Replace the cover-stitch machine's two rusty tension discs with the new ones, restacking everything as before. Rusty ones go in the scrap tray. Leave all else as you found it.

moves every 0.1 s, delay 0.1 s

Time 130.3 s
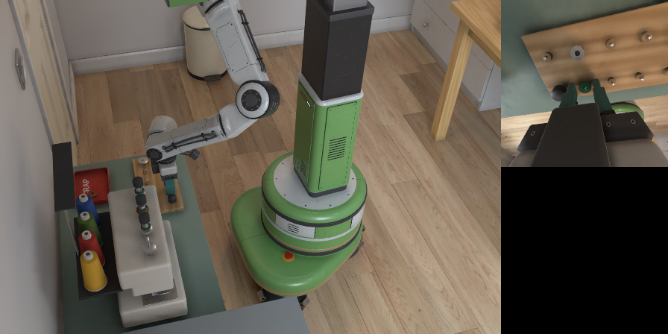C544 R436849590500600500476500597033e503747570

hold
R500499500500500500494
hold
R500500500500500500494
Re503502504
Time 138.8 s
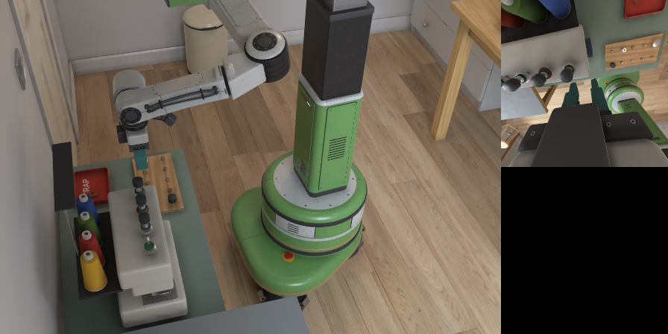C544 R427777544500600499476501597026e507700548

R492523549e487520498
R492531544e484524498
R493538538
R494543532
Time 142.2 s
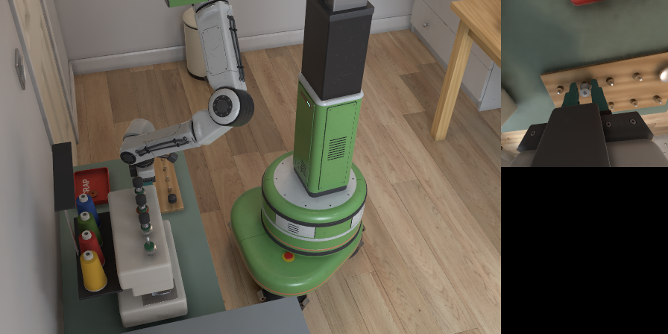C544 R420849586500600500476500597026e486747562

R500499500500500500494
R500499500500500500494
hold
R500500500500500500494
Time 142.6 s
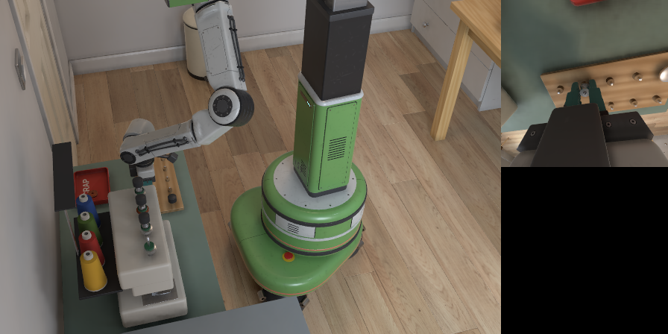C544 R420849586500600500476500597018e486747562

hold
R500500501500500500494
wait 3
R500494500
R500486499
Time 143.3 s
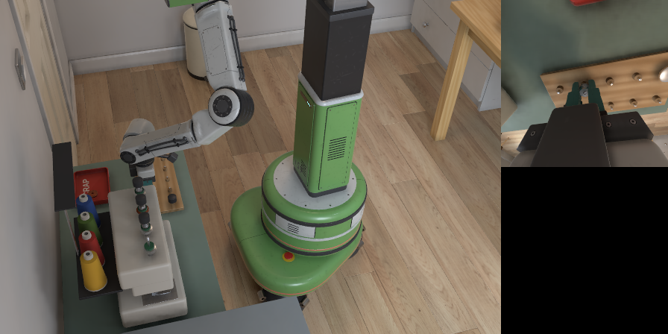C544 R420849586501600500476500597017e486747562

R501474497
R502463493
R503455484
R504452477
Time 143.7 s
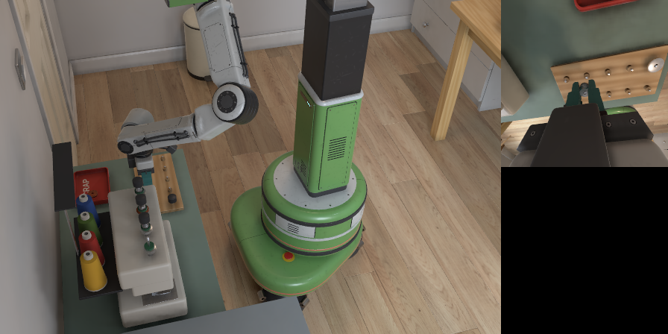C544 R420836584500600500476500597017e489742559

R505452472
R505452471
R505452470
R505452470
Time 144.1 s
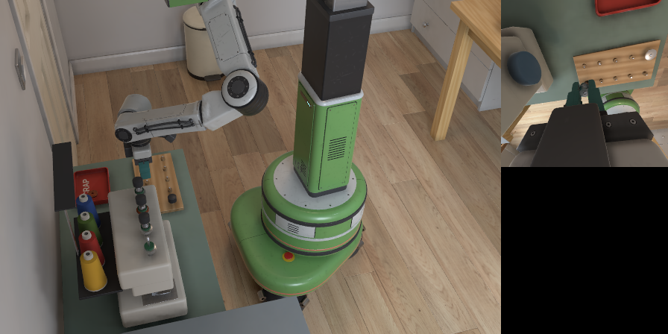C544 R422816573500600500476500597017e495728552

R505452471
R506452471
R506453469e513463494
R506455466e512465496
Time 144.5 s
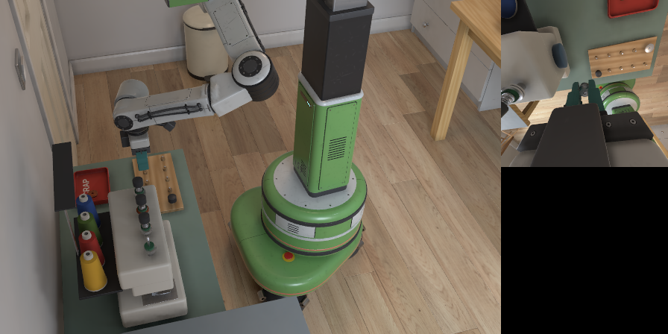C544 R424795560500600500476500597017e501713548

R506459462e511469498
R507464458e510471499
R508470453
R509476450
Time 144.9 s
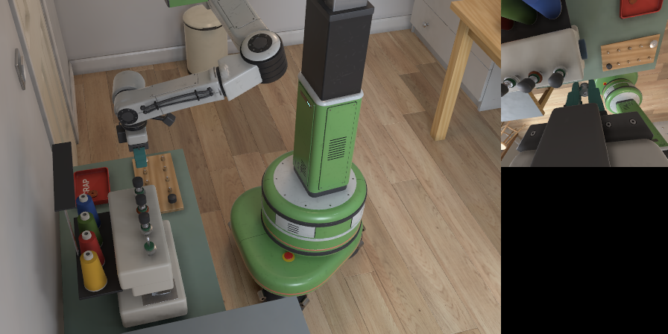C544 R427778543500600500476500597017e506699547

R510484448
R510490446
R510495445e495496497
R509498444e490498495
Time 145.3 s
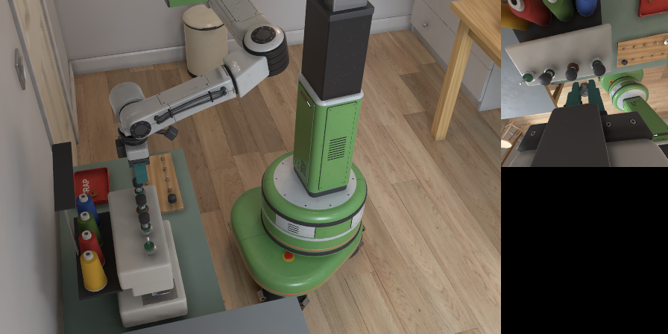C544 R431772520500600501476499597017e507695547

R509500444e486503494
R510501445e483504493
R509501450e482502493
R508502456
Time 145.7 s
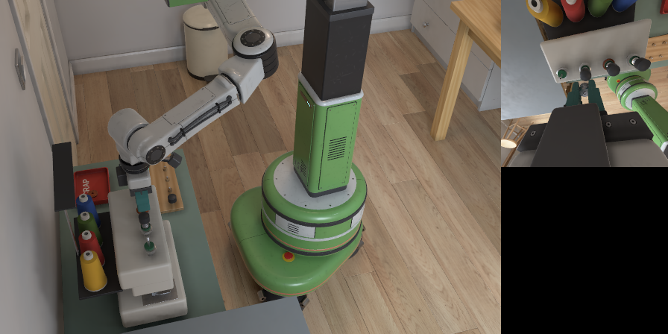C544 R435772497500600501476499597017e501695544

R505510469
R503518482
R501519492
R501515497
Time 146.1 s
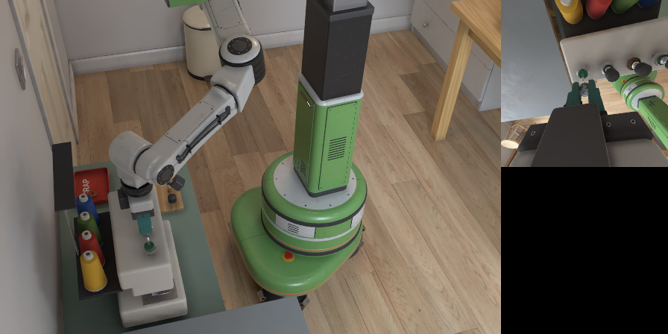C544 R437777485500600501476500597017e493699542

R500509500
hold
hold
hold
hold
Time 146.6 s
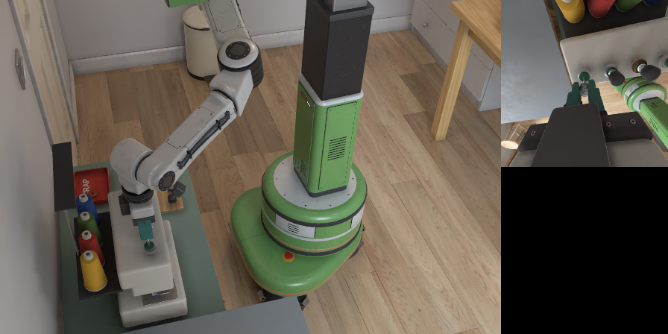C544 R437780485500600500476500597017e492701542

R501501501
R501504501
R501506500
R500508500
R500512500
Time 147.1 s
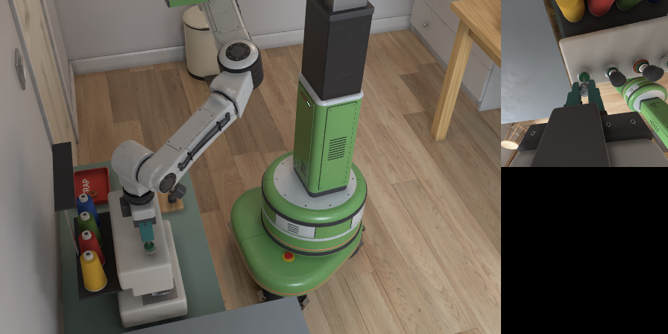C544 R437782485500600500476500597017e492702542

R500516500
R500517500
R500514501e496506500
R501509501e498503500
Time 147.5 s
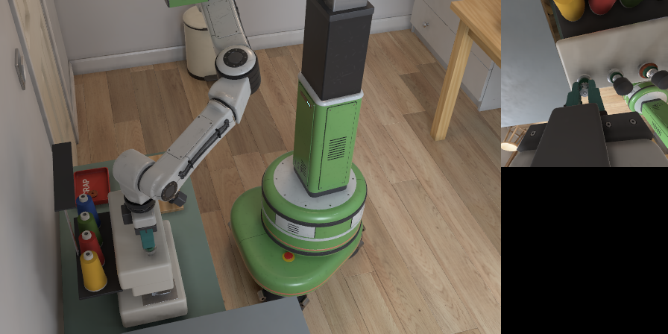C544 R437788485500600500476500597017e491706543

hold
R500500500
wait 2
R500499500500500500510
R500499500500500500509
hold
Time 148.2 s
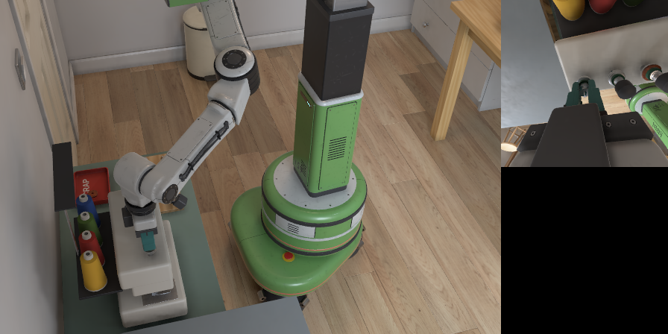C544 R437790485500600500476500597017e490707543

hold
hold
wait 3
R500495500500500500509
R500488501
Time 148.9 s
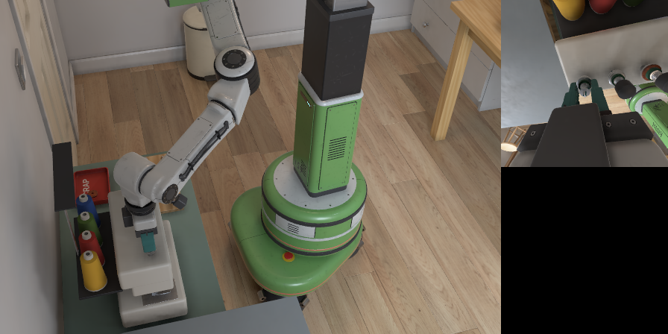C544 R437790485500600500476500597026e490707543

R500477501
R500470503
R501473511e515481502
R501481521e517484503
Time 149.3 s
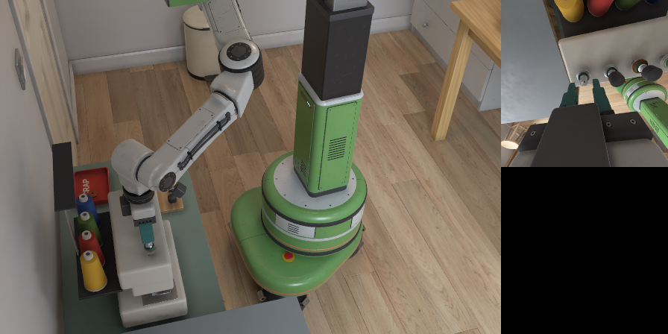C544 R437780486500600500476500597035e493702542

R501490533e522491507
R500496543e526494510
R500499551e528495512
R500500554e526495512
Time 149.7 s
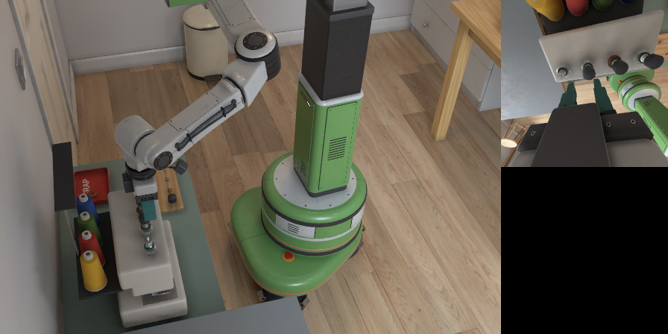C544 R437776501500600500476501597035e502697545

R501501554e522496511
R501504554
R500508553
R500513553
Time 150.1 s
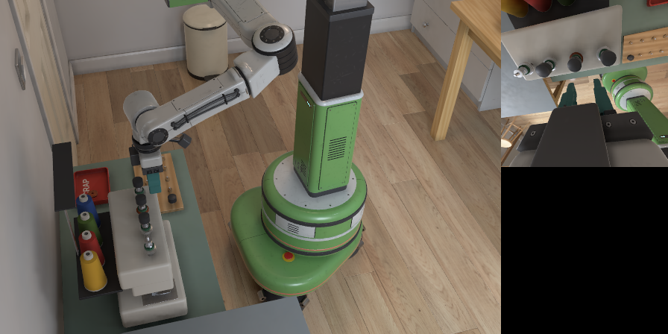C544 R438777524500600500476501597035e512696550

R501519550e509509507
R501524548
R500529545
R500533542
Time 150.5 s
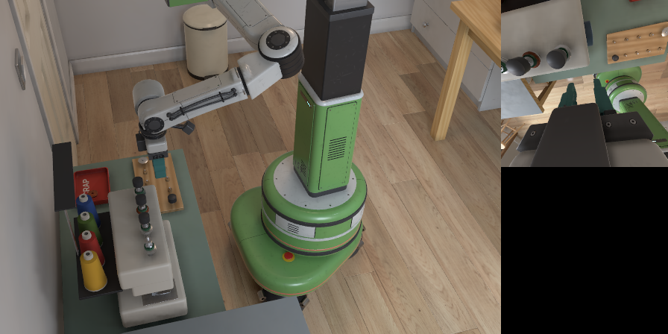C544 R438786545500600500476500597035e516700553

R500537538
R500540535
R500542534
R501542533
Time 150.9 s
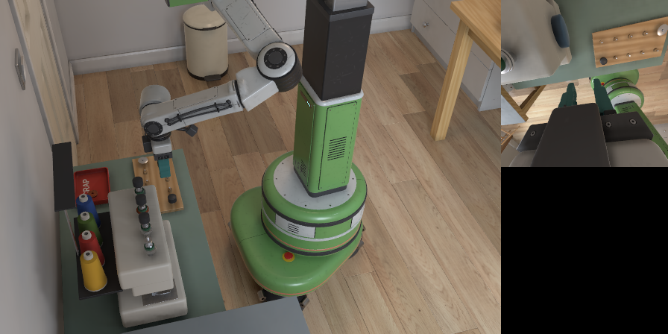C544 R438802561500600500476500597035e515712556

R501543532
R501544529
R500547524
R500548518
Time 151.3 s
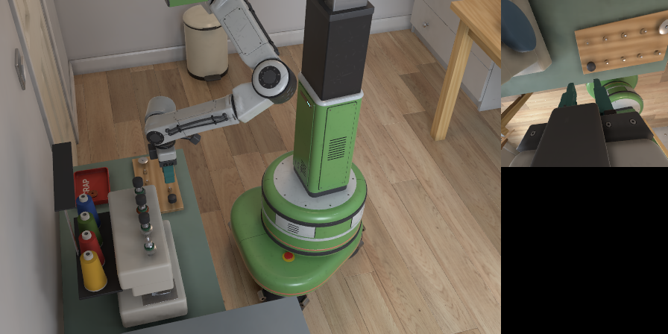C544 R439821574500600500476500597035e513726560

R500545511
R500539506
R501527502
R500516501
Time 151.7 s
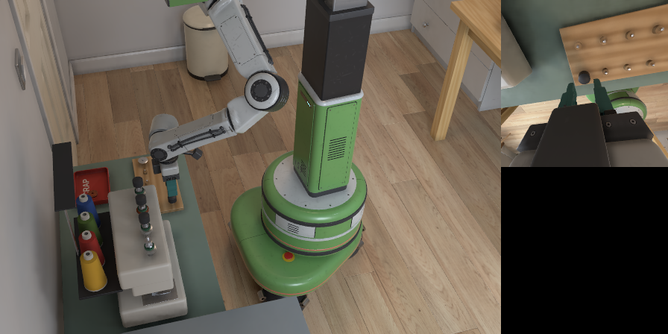C544 R439840578501600500476500597035e509737565

R500507500
R500502500
hold
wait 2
R500502499
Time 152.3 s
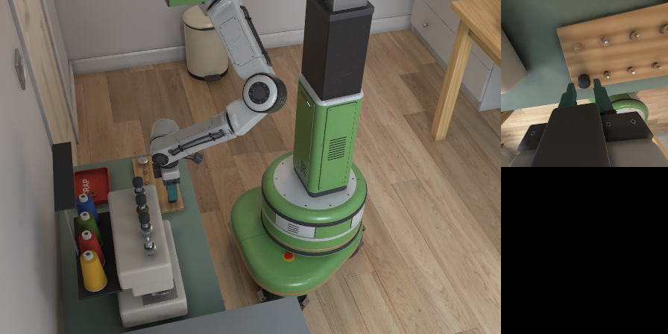C544 R439843578500600500476500597035e508739566

R500506499
R499511499
R500514499
R500512500
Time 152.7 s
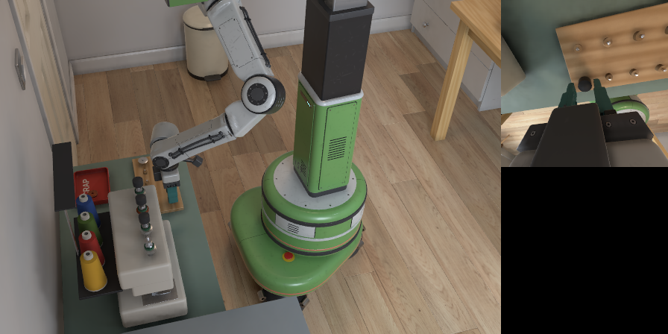C544 R439846578500600500476500597035e507740566

R500508500
hold
R500501500
hold
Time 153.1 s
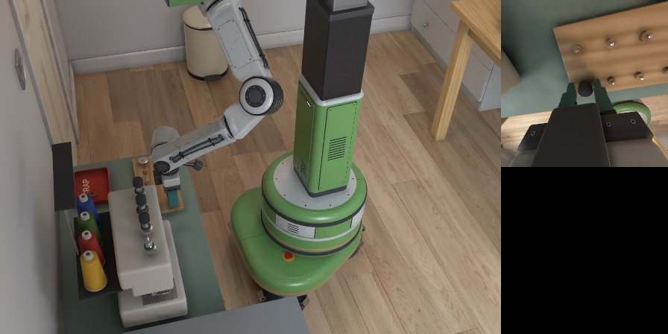C544 R439849578501600500476500597035e505742567

hold
R500499500500500500465
hold
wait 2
R500500500
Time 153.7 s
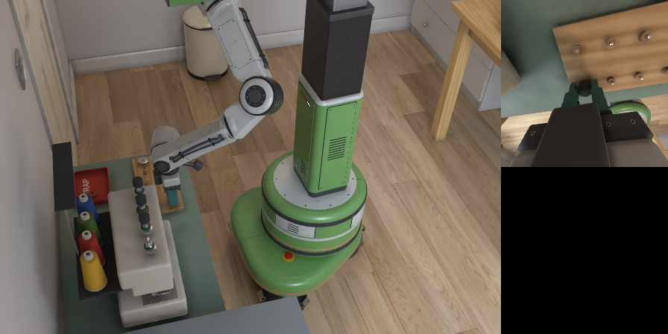C544 R439849578501600500476500597026e505742567

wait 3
R500494500500498501500
R500487500500497501500
R501475499500495500500
R501464498500493499500
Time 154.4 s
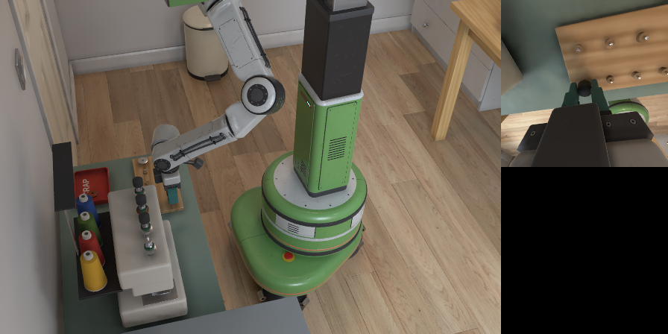C544 R439847578500600500474500597026e507741567

R501454495500491500500
R502449492500490500500
R504447487500490500500
R505448482500489500500
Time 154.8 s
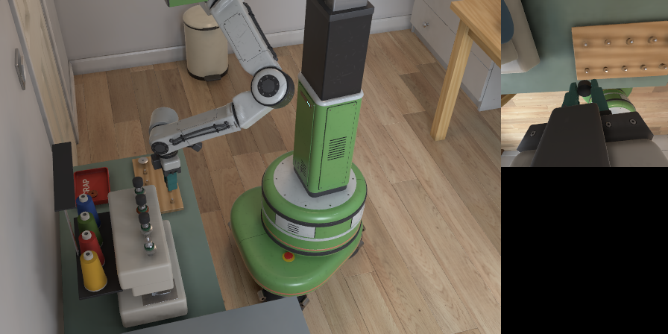C544 R439828576500600500462500593026e513733565

R506450478500488500500
R506452474500487500500
R508455469500486500500
R509458465501484500500
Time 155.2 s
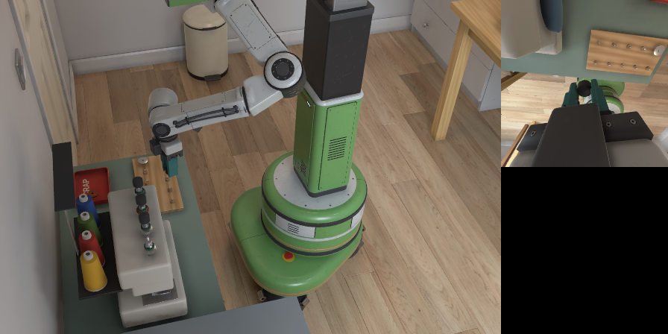C544 R441807567500600499447500585026e520722564

R510461462500482500500
R510464459500482500500
R510467456500483500500
R509470454500484500500
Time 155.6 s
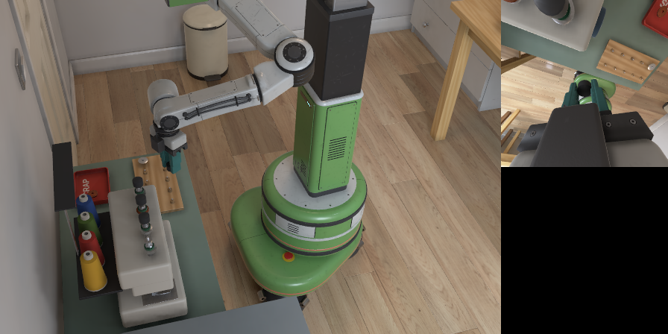C544 R445790551500600500428500569026e525713564

R506473453500484500500
R503476451500485500500
R499480449500486500500
R496484448499488500500
